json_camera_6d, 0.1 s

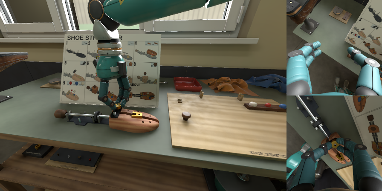R -84 26 354, 0 90 45, 57 -37 74, 11, tips 0 -14 145, 12 13 147, -12 13 146. L -395 -128 230, -23 43 87, 93 -17 33, 69, tips 0 44 145, 12 -43 147, -12 -43 147. Base. Head -7 28. Camera 252, 0 -89 -46
{"right": {"position": [-0.084, 0.026, 0.354], "rotation": [-0.822, -0.252, 0.510, 0.569, -0.367, 0.736], "gripper": 0.011, "thumb": [0.000, -0.014, 0.145], "index": [0.012, 0.013, 0.147], "middle": [-0.012, 0.013, 0.146]}, "left": {"position": [-0.395, -0.128, 0.230], "rotation": [-0.293, -0.886, 0.360, 0.928, -0.173, 0.329], "gripper": 0.069, "thumb": [0.000, 0.044, 0.145], "index": [0.012, -0.043, 0.147], "middle": [-0.012, -0.043, 0.147]}, "base": [0.000, 0.000, 0.000], "head": [-0.121, 0.480]}

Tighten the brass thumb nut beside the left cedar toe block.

{"right": {"position": [-0.085, 0.025, 0.355], "rotation": [-0.490, -0.392, 0.779, 0.872, -0.224, 0.435], "gripper": 0.000, "thumb": [0.000, -0.001, 0.140], "index": [0.012, 0.002, 0.143], "middle": [-0.012, 0.004, 0.143]}, "left": {"position": [-0.395, -0.128, 0.231], "rotation": [-0.293, -0.886, 0.360, 0.928, -0.173, 0.329], "gripper": 0.070, "thumb": [0.000, 0.044, 0.145], "index": [0.012, -0.043, 0.147], "middle": [-0.012, -0.043, 0.147]}, "base": [0.000, 0.000, 0.000], "head": [-0.120, 0.480]}
